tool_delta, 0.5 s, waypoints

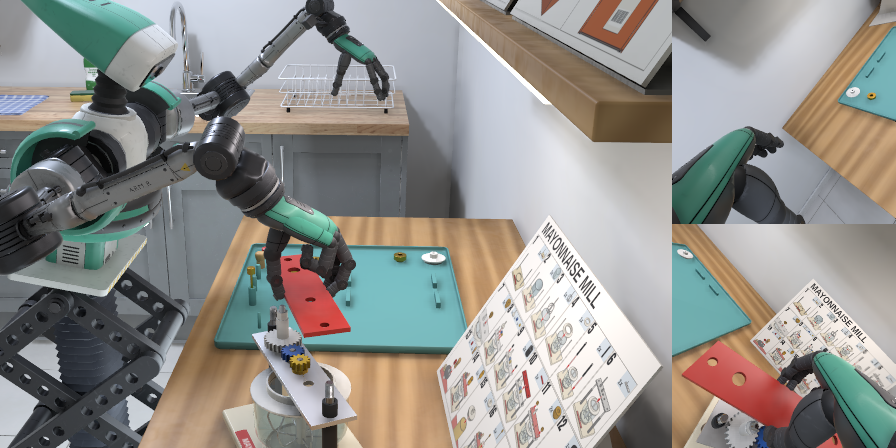R -37 422 908, -1 100 1, 97 0 26, 50, tips 15 12 124, 24 77 126, 7 77 125, -10 43 56, -22 42 51. L 52 346 1833, 0 100 1, -92 -1 39, 96, tips 15 12 123, 21 -106 124, 4 -106 125, -13 -107 122, -28 -104 102. Base. Camera 640, 0 35 94, 100 0 0

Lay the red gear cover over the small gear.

R446481505501499485485t503531494i498485498m499486496r500500500l501499501 L500500500 B500500500
